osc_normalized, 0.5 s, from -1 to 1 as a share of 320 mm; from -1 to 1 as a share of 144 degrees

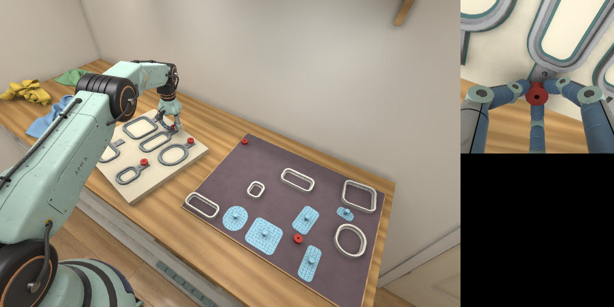R 637 276 872, 0 0 -100, 27 96 0, 21, tips 0 -18 146, 16 8 146, -17 10 145. Base. Camera 78 -337 1551, 60 34 -72, 53 -85 4

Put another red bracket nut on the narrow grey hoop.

[0.003, 0.004, -0.004, 0.000, 0.003, -0.440, 0.92, 0.000, 0.000, 0.000, -0.004, 0.002, -0.001, 0.000, 0.000, 0.000, 0.000, 0.000, 0.000]
